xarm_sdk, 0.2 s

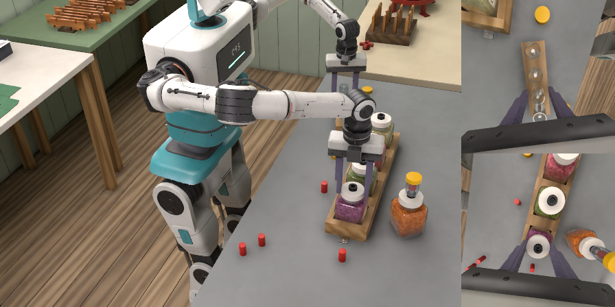R 539 -140 123, 0 0 -100, 98 18 0, 58. L 346 386 47, 0 0 -100, -92 -39 0, 54. Base. Camera 825 -1224 1096, -41 68 -61, 89 46 -8
right.set_servo_cartesian([538.7, -140.1, 122.7, 179.9, 0.0, 100.5])
right.set_gripper_position(386)
left.set_servo_cartesian([345.5, 386.1, 46.5, 179.9, -0.2, -67.1])
left.set_gripper_position(361)
base.move(0.0, 0.0, 0.0)

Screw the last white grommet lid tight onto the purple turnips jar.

right.set_servo_cartesian([538.4, -141.1, 122.7, 179.9, 0.0, 98.5])
right.set_gripper_position(493)
left.set_servo_cartesian([345.5, 386.1, 46.5, 180.0, -0.2, -67.1])
left.set_gripper_position(95)
